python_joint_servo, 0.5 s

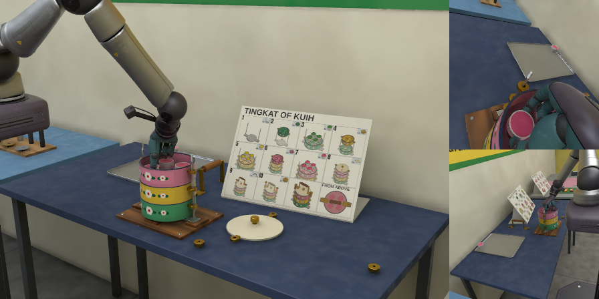R joints 82 62 31 96 7 49 -109, 332 -269 155, -15 15 -98, 70 71 0, 23, tips 16 21 124, 15 73 125, 6 45 62, -10 42 56, -22 42 51. Torso joints 835. Base. Camera -689 -1319 659, 75 59 -30, 61 -79 -1
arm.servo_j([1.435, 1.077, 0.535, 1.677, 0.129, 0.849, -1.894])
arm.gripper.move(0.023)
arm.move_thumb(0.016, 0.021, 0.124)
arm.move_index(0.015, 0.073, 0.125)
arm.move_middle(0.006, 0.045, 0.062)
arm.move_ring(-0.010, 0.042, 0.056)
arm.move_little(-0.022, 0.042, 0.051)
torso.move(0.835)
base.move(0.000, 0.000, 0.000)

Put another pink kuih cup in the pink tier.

arm.servo_j([1.443, 0.964, 0.574, 1.715, 0.154, 0.907, -1.855])
arm.gripper.move(0.032)
arm.move_thumb(0.015, 0.015, 0.124)
arm.move_index(0.015, 0.078, 0.125)
arm.move_ring(-0.010, 0.043, 0.056)
arm.move_little(-0.021, 0.041, 0.052)
